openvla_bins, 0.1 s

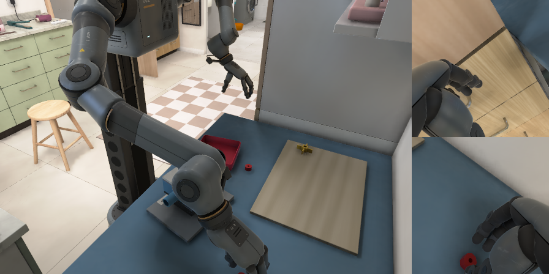R 75 267 569, -1 83 56, 80 34 -50, 29, tips 16 24 123, 26 70 125, 6 70 124, -15 69 121. L 135 -200 1255, 0 83 56, -90 -25 36, 96, tips 17 13 122, 29 -106 123, 6 -107 125, -18 -107 121. Camera 580, 1 -83 -56

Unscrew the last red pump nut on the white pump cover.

127 112 124 128 129 129 81 128 128 128 128 128 128 128 128 128 128 128 128 128 128 128 128 128 128 255 128 128 128 128 128 128 128 128 128 128 128 128
